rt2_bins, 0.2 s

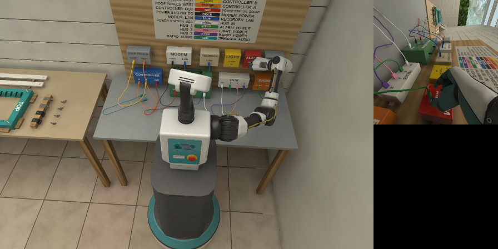R 614 -393 1118, 74 13 -66, -7 99 12, 13, tips 15 27 124, 15 67 125, 7 43 74, -10 40 66, -22 39 59. Base. Camera -655 -34 2168, 60 2 -80, 6 -100 1

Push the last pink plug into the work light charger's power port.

0 103 111 137 124 135 111 220 128 128 128 128 128 128 128 128 128 128 128 128 128 128 128 128 128 128
